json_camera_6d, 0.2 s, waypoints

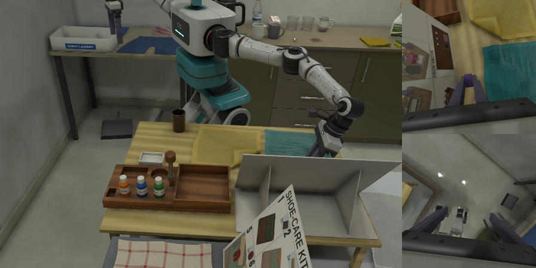R -402 -465 1649, -2 83 56, -42 -52 75, 128. L 347 118 1165, -36 75 55, 11 -55 83, 21. Base. Camera 809, 2 -83 -56
{"right": {"position": [-0.402, -0.465, 1.649], "rotation": [-0.907, 0.225, -0.355, -0.420, -0.516, 0.747], "gripper": 0.128}, "left": {"position": [0.347, 0.118, 1.165], "rotation": [-0.927, -0.358, -0.115, 0.111, -0.553, 0.826], "gripper": 0.021}, "base": [0.000, 0.000, 0.000]}

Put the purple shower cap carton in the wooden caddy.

{"right": {"position": [-0.402, -0.465, 1.649], "rotation": [-0.907, 0.224, -0.355, -0.420, -0.516, 0.747], "gripper": 0.128}, "left": {"position": [0.347, 0.112, 1.162], "rotation": [-0.927, -0.357, -0.114, 0.111, -0.553, 0.826], "gripper": 0.020}, "base": [-0.001, 0.000, 0.000]}
